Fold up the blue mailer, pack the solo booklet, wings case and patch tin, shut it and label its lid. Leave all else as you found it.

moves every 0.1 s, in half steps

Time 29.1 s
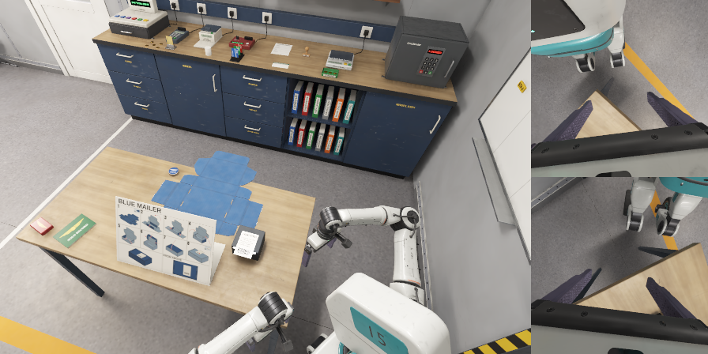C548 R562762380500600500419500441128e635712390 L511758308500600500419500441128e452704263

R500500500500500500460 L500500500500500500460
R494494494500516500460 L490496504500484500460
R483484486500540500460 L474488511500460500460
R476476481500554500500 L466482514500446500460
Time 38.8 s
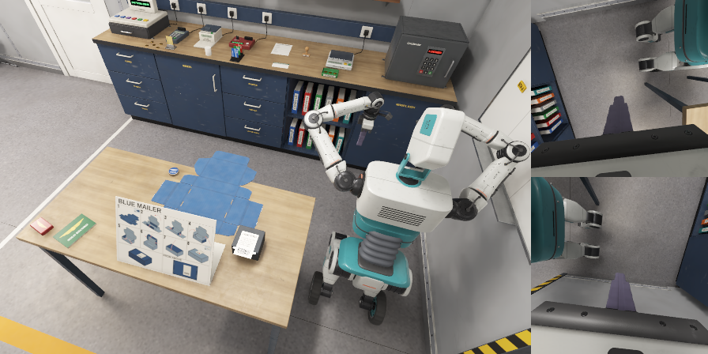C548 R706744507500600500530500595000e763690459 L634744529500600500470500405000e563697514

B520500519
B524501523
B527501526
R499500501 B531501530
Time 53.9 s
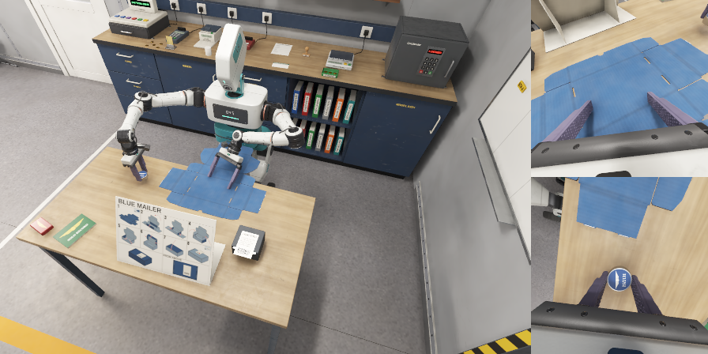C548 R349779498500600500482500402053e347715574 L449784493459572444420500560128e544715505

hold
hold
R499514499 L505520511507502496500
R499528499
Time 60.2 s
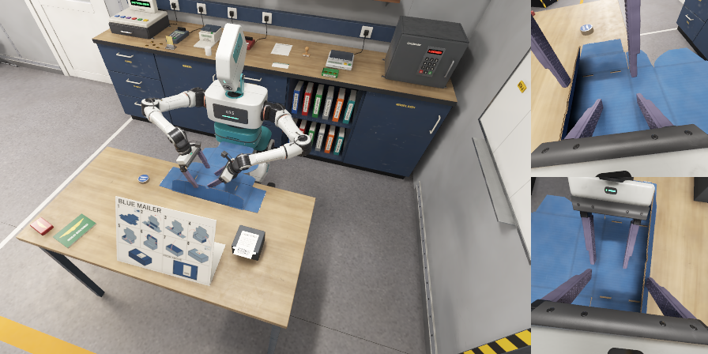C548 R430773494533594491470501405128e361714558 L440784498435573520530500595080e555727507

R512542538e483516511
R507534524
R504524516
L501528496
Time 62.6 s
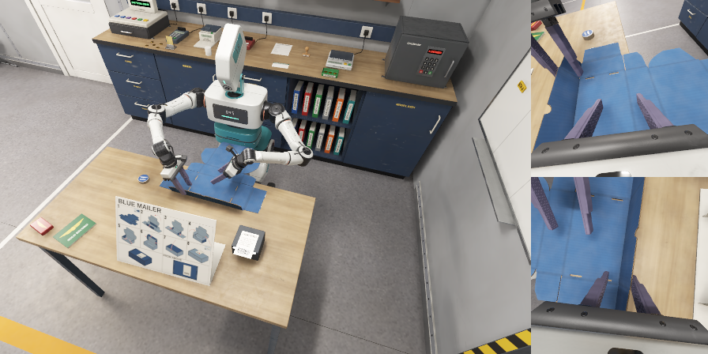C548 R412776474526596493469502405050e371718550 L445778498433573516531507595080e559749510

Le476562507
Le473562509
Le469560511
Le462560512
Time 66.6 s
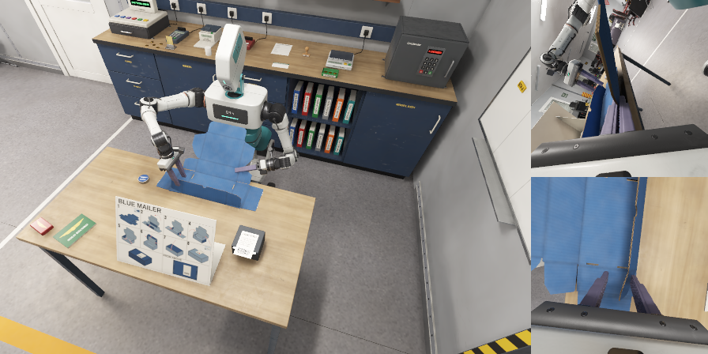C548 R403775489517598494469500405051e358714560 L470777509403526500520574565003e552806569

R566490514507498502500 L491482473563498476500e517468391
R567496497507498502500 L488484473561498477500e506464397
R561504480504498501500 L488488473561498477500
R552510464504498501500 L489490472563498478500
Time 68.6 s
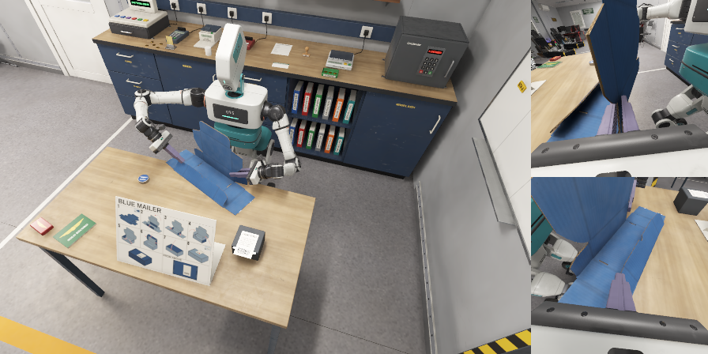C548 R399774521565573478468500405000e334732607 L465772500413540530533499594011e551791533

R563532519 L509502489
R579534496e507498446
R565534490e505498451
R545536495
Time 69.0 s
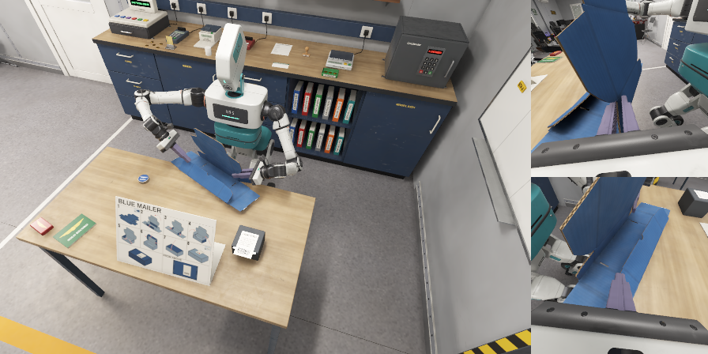C548 R407774522563575478468498405000e334730605 L469772498415543530531497595011e553789532

R533536499503496497500
hold
R527534502
R514518503
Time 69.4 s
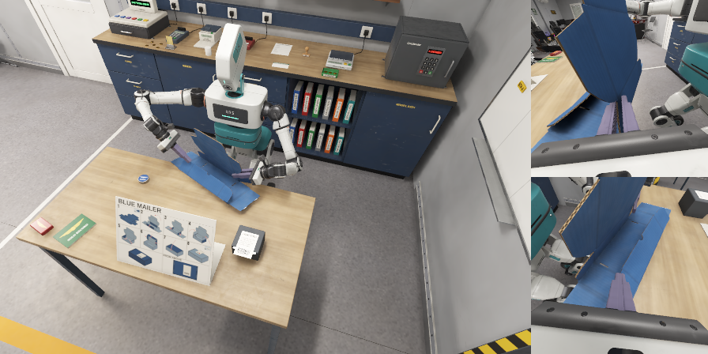C548 R408774522562575478469498405000e334730604 L469772498415543529531497595011e553789532

R501502504
R487486504
R473470504 L484504501
R460460508
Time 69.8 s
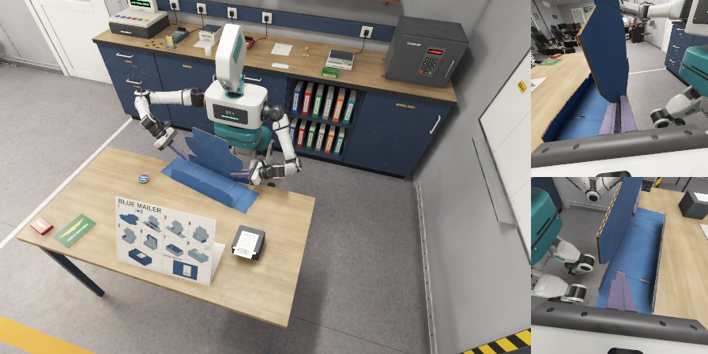C548 R404769523564574479470500405000e334730606 L467772499413540530531498595003e552790532

R455454508500500500540
R456460498503500503540
R461462480504500510540
R471474444508500523540
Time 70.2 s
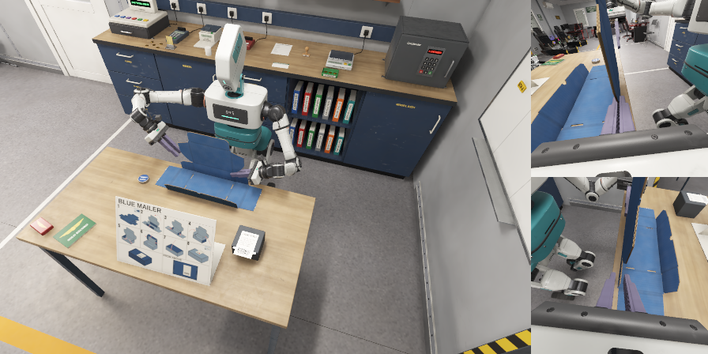C548 R396761522561577481470500405019e334728605 L466772498413540528530499595003e552791533

R479484415511500534531e530450385 L501502499
R483488399512500541500e549440369
R485488395512500544500e569438367
R485490395512500544500
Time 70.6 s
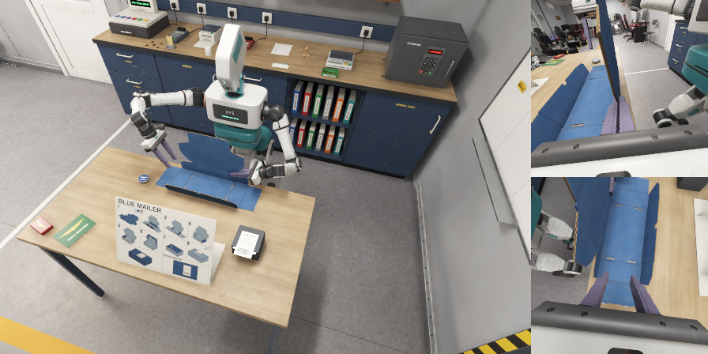C548 R391757499535593490471501404050e344716579 L466773498413540528530499595002e552791533

R486490402511502540500
R491494439505502526500
R495500477
hold
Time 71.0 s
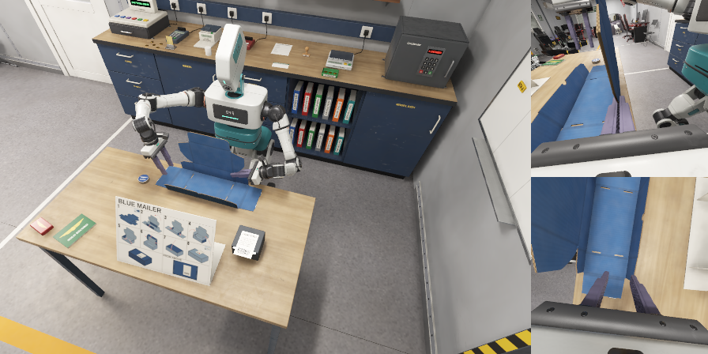C548 R390756489520598494470500405050e358710563 L467772498413540528530499595002e552791533

hold
hold
hold
R544518508501500504530
R583538517503500509500
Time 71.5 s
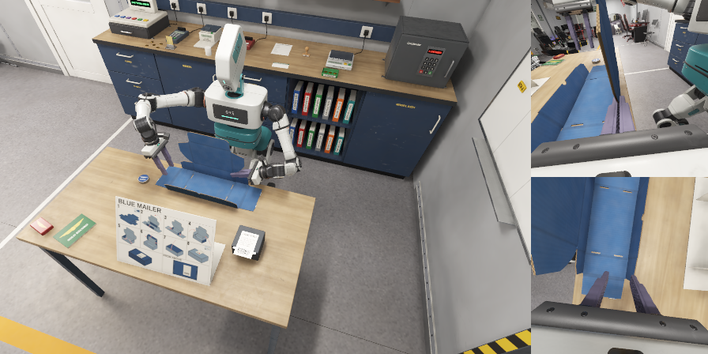C548 R393757490519598494470500405050e358710563 L466772498413540528530499595002e552791533

R592554517504500510500
R575558514504500507500
R549566508
R527572502500500500500
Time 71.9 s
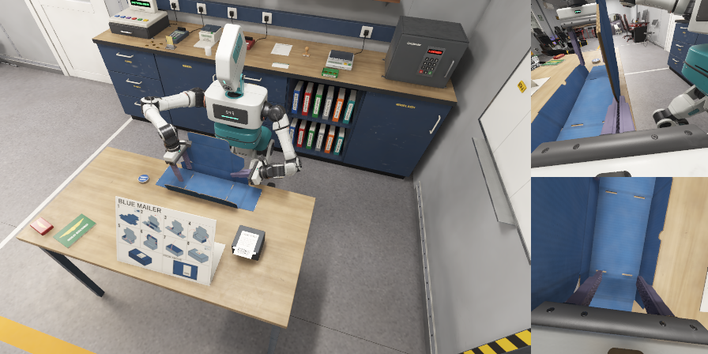C548 R409770493513599496470500405080e361713558 L467773498413540528530499595002e552791533

R514576497
R510572496e499526493
R506558497
R501540499
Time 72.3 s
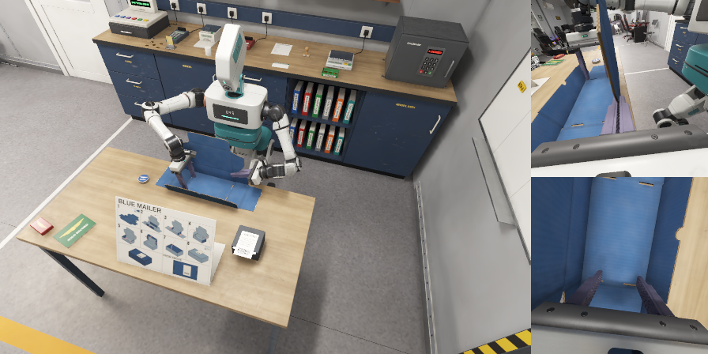C548 R411783492513599496470500405080e361719557 L467773498413540528530499595002e552791534

R500522500
hold
hold
L500500500501500499510
hold
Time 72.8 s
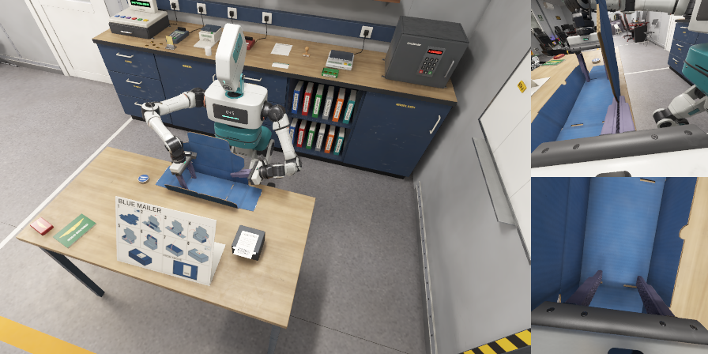C548 R411786492513599496470500405080e360719557 L467773498413540527530499596003e552791534

hold
hold
L493500498
L480500500
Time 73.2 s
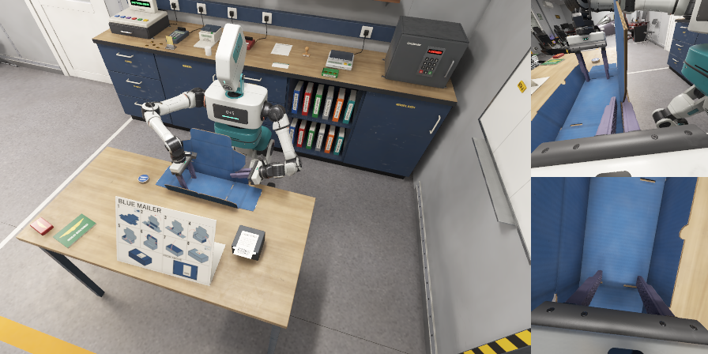C548 R411786492513599496470500405080e360719557 L466772499413541528530499595013e552790533

R499512501500500500500 L469500502e477506494
L465502506
L473500507500502500500
L486498505
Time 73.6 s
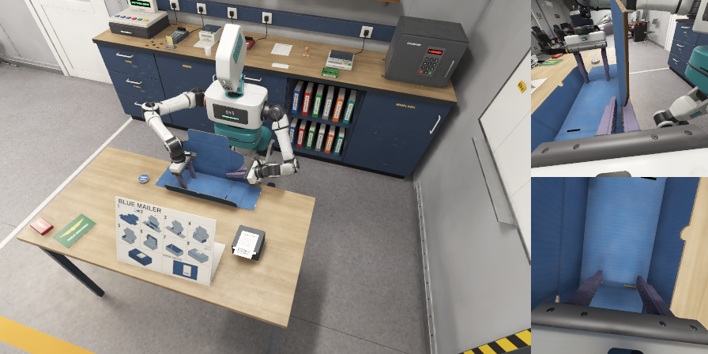C548 R411786492513599496470500405080e360719557 L461773499413541528530498595013e548791532

L493498504500500500487
hold
hold
hold
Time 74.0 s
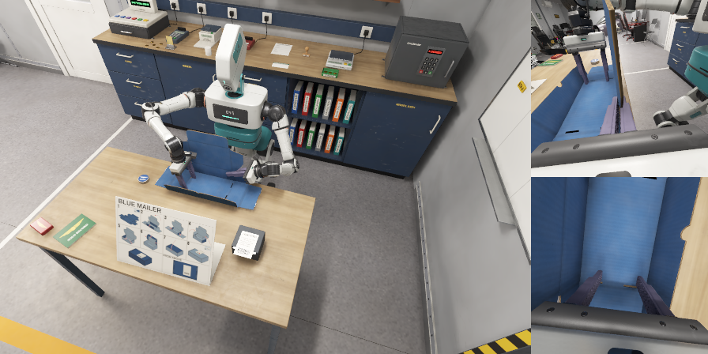C548 R411786492513599496470500405080e360719557 L461773500413541528530498595003e548792533

R503508500
R503488500
R501458499
R492424491
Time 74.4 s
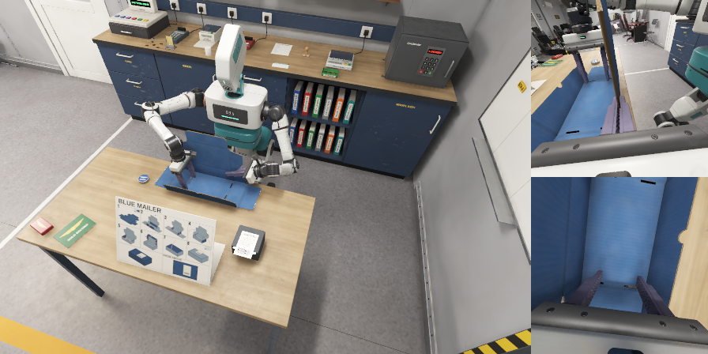C548 R411782492513599496470500405080e361718557 L460772500413540528530499595003e548792532

R480406483499500499470 L504502501
R469416471 L514502497
R458436460499500496500 L521502493
R443462447497500491500 L527502491
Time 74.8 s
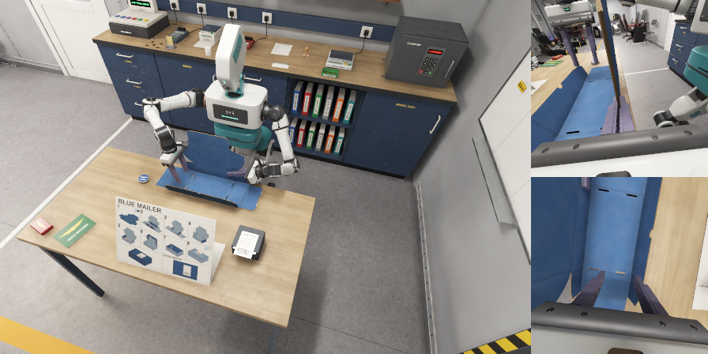C548 R405765486515599495470500405057e364712556 L463772499413540528530499595003e549791533

R436482439496500490500 L526502492
R457496461 L514500495
R486502486499500499500 L504502499
hold
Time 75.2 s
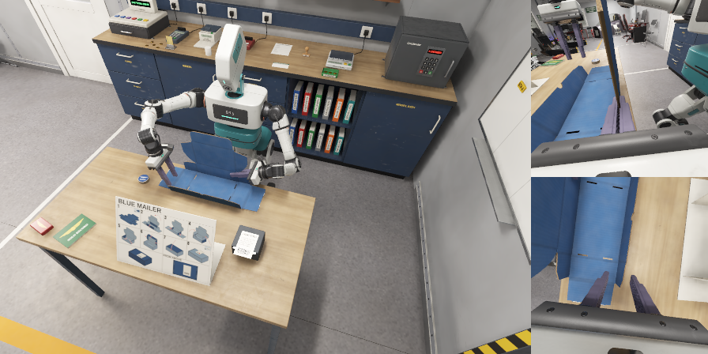C548 R396762478520598494470500405050e367713554 L466772498413540528530499595003e551791533

hold
R500500500
hold
R500520500
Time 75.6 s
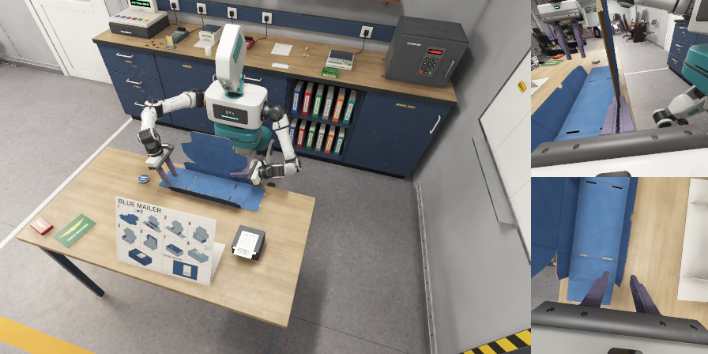C548 R396762478520598493470500405050e367713554 L466773498413540528530499595003e551791533

R501554499
R503578500500502500500
R503582503e483532503
R503558517e476518515
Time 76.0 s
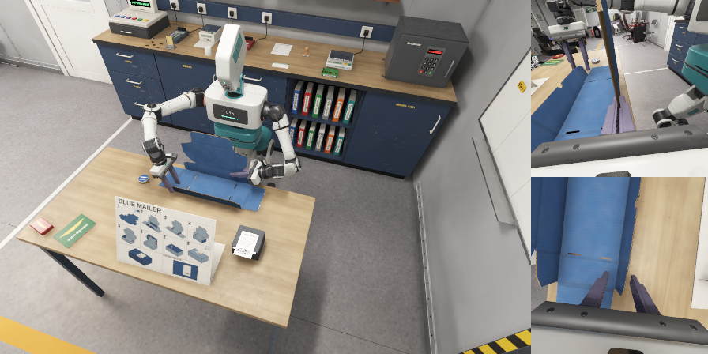C548 R397778478520598493469500405050e364719554 L466773498413540528530499595003e551791533

R502518540
R509490555501500499500 L500500500
R519482557503500500500
R521486541504500501500
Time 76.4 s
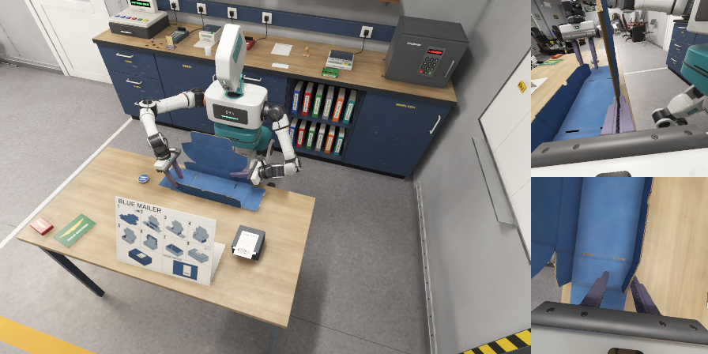C548 R399777489519598494469500405050e356718561 L466773499413541529531499595003e551791533

R512492521
hold
hold
hold
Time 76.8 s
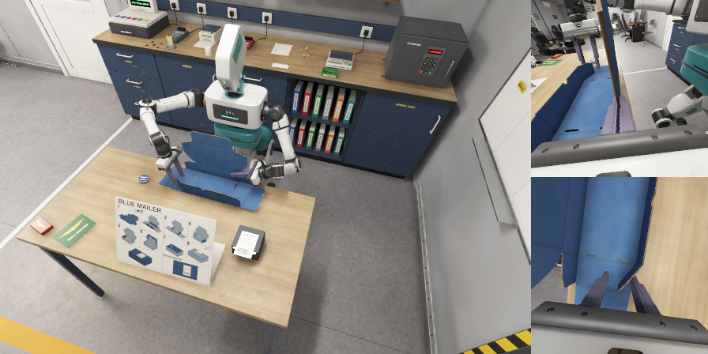C548 R400777490519598495468501405050e356718562 L466773499413541529531498595003e551790533

R503502514
R507504527
R521500527501500501500
R535496522
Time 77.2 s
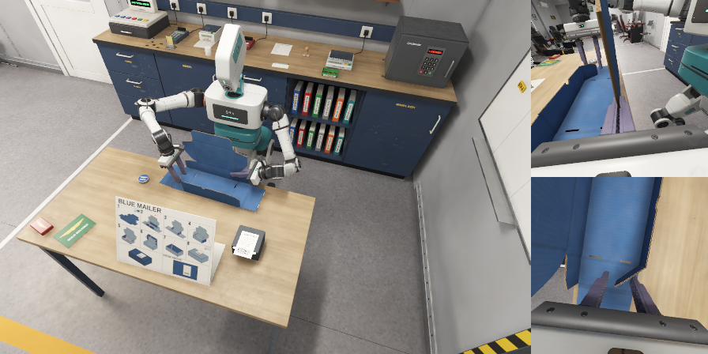C548 R401777494518598495468501405051e354718564 L466772499414540531533498594003e551790532

R531498512
hold
hold
hold
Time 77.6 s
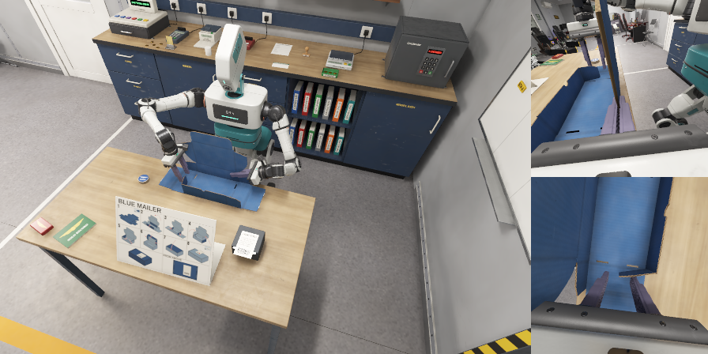C548 R405777496518598495468501405050e355717563 L466773498413541529531499595003e551791533

R521496493501500501500
R543492487503500503500
R548494478504500504500
R542498471
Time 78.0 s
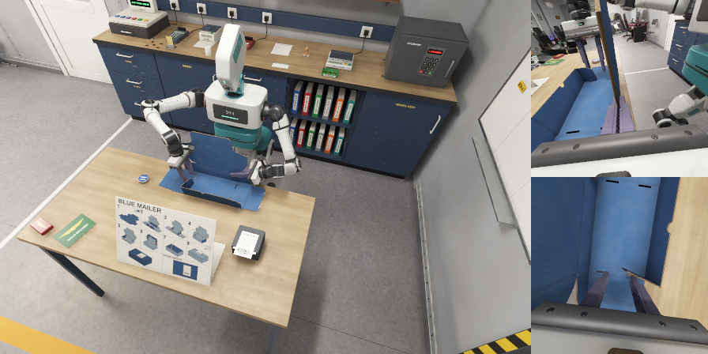C548 R413775492516599498468503405050e361716558 L466772498413540528530499595003e551791533

R535502464503500503500
R529504458
R522508454
R515510461500500500460
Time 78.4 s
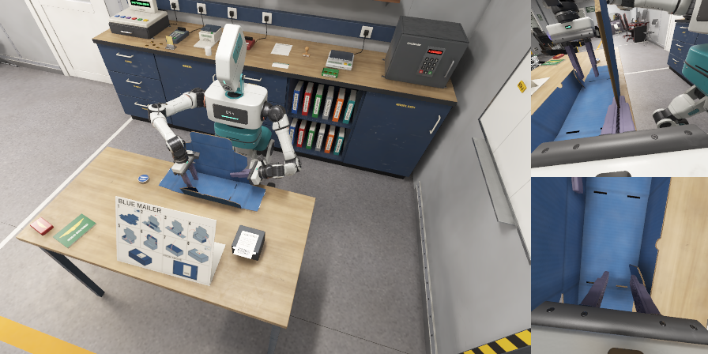C548 R419777483515599499468504405050e371716550 L466773498413540528530499595003e551791533

R515506505509500492460
R516500554517500480460
R506498575519502476500
R490496571516504473460e438516540
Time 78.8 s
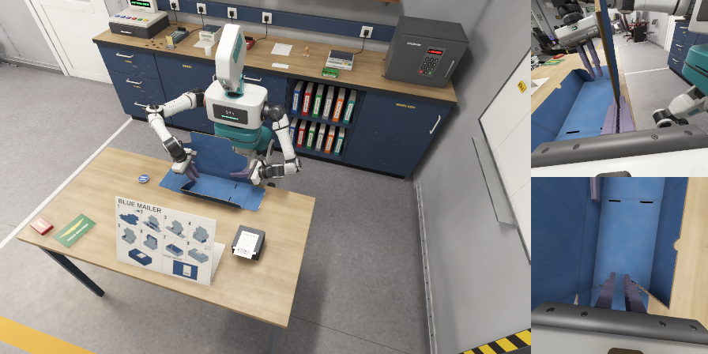C548 R421777494528596510469519407009e368719551 L466773498413540528530499595003e551791533

R455498557503504469480
R419498545489506466500
R399500539482508464500
R399500536481508466500
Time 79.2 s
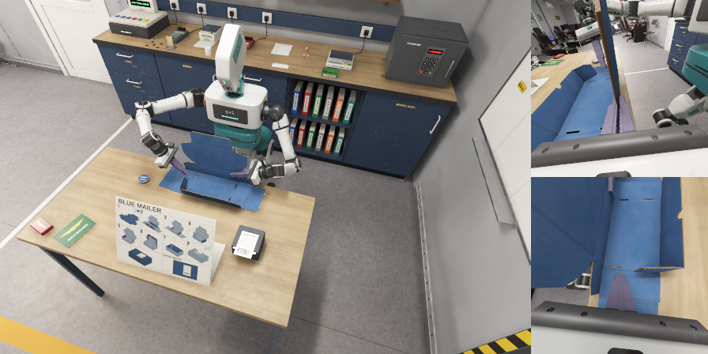C548 R403777503551586500469518407000e347727571 L466773498413540528530499595003e551791533

R416502545481506471500
R440502558481504477500
R477502580478502485500
R511502595476500493500
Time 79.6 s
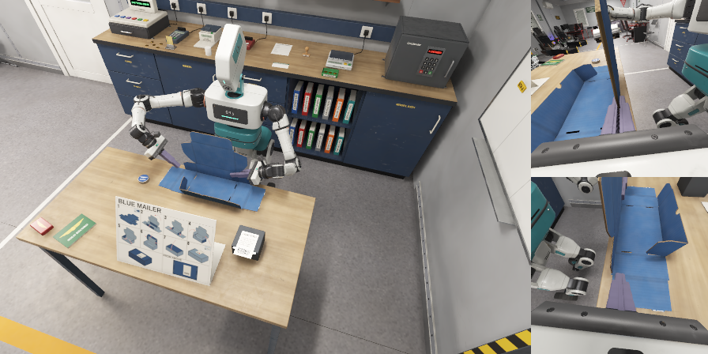C548 R394777518563576485468507405000e335733597 L466773498413540528530499595003e551791533

R540502573482500498500
R555504536490500498500
R568506501496498499500e499494487
R571506481
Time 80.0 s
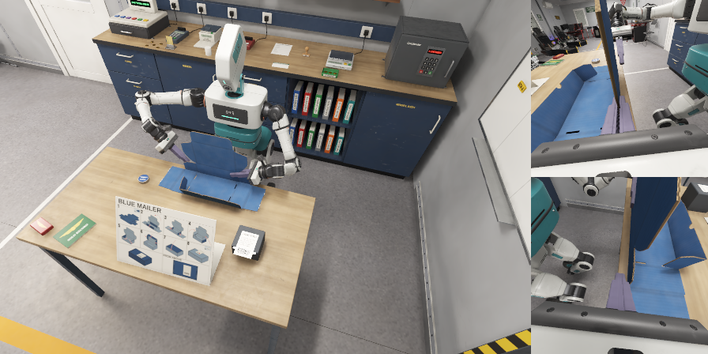C548 R406778524563574479469499405000e334734609 L466772498413540528530499595003e551791533

R547504482
hold
hold
hold
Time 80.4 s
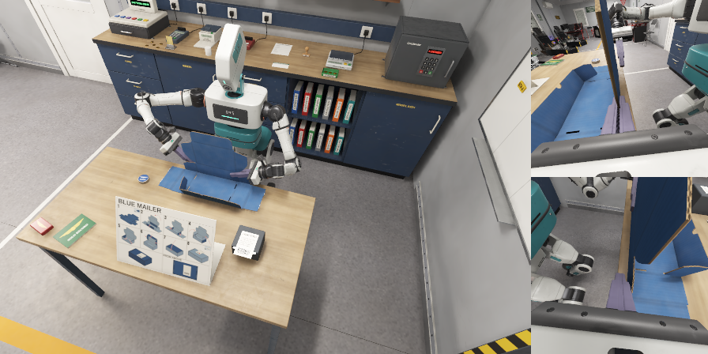C548 R410778523564574479469500405000e334734604 L466773498413540528530499595003e551791533

hold
R501500501 L501500501 B501500501
R501500504 L501500504 B502500500
R503500509 L503502509 B504500500
R503500511 L504502513 B506500500
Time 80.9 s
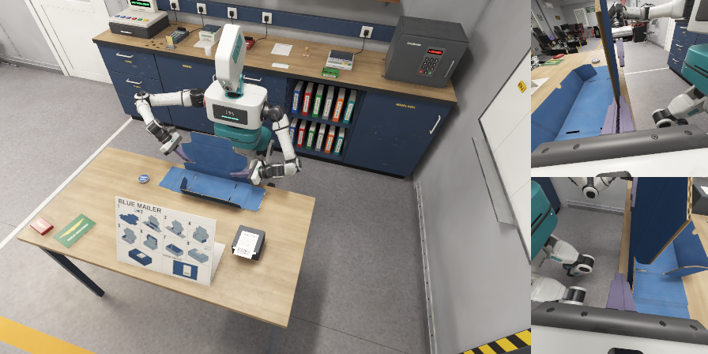C548 R410778523564574479469500405000e334734604 L466773499413540528530499595003e552791533

R504500513 L505500514 B508500500
R505500517 L507500516 B509500499
R507500521 L507500519 B510500499
R508500523 L507500521 B511500499
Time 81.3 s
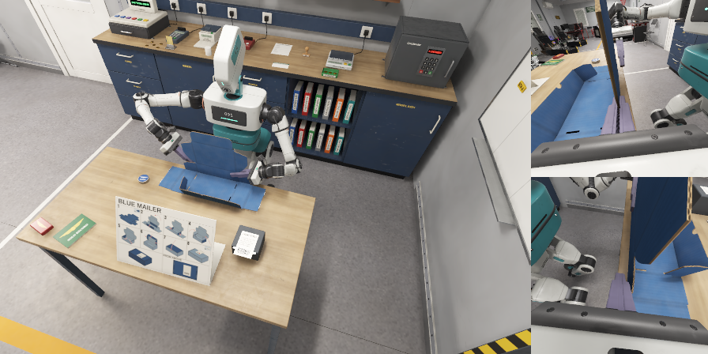C548 R410778523564574479469500405000e332734603 L466773498413540528530499595003e552792532

R508500523 L508500526e505508514 B513500499
R509500524 L509502527 B514500499
R509500527 L509502527 B515500499
R509500527 L511500528501500499500 B515500499
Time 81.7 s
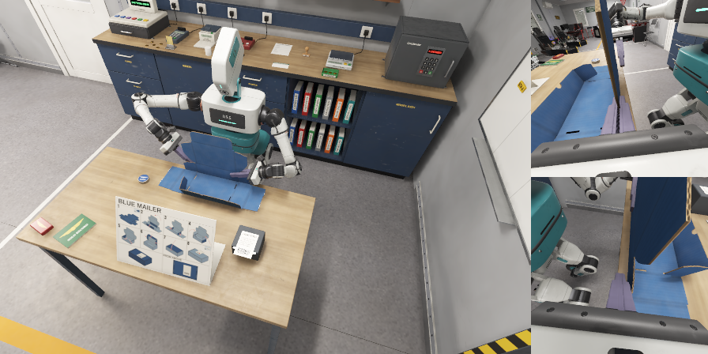C548 R410778523563574479468500405000e330733602 L466773498413540528530499595003e552794530

R511500528 L512500530 B516500499
R511500531 L511500531 B516500499
R511500531 L511500531 B516500499
R512500530 L511500531 B516500499
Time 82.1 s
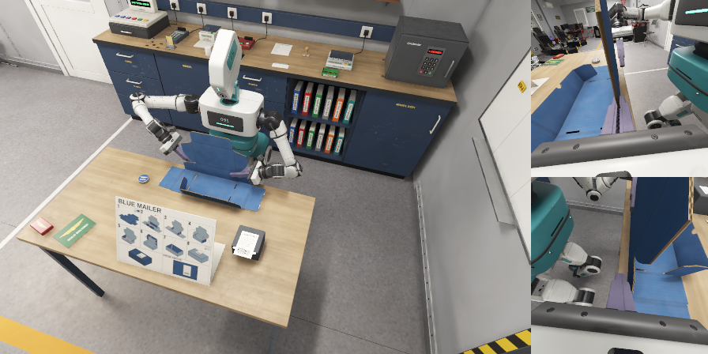C548 R410778523563574478468500405000e328733601 L466772498413540528530499595003e553795528

R511500528 L512500530 B516500499
R511500528500498500500 L512502530 B516500499
R511500528 L512502530501500499500 B516500499
R509500527 L511500528e504506521 B515500499
